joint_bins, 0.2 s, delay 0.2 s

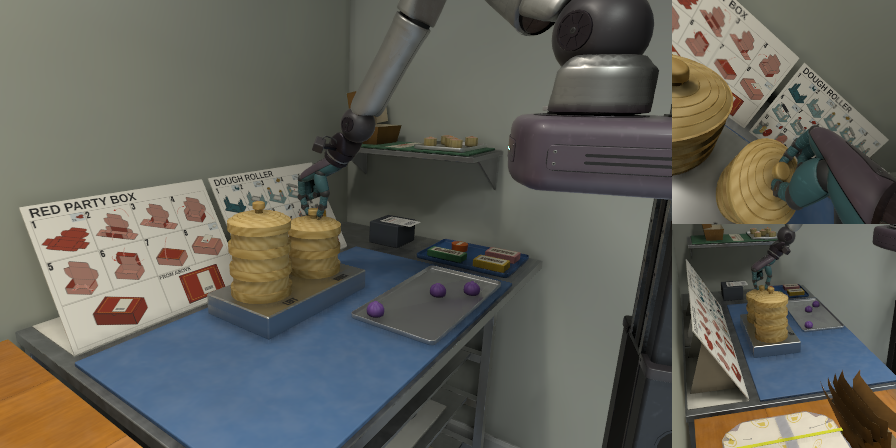R joints 40 63 13 88 -17 -5 -5, 592 -262 209, 0 0 -100, 96 -26 0, 11, tips 15 29 124, 15 64 125, 7 45 62, -10 42 56, -22 42 51. Torso joints 921. Base. Camera 145 738 471, 35 -90 -26, -93 -36 1

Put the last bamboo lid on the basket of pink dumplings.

128 127 128 128 128 129 128 35 127 115 131 126 140 131 128 128 128 128 128 128 128 128 128 128 128 128 128
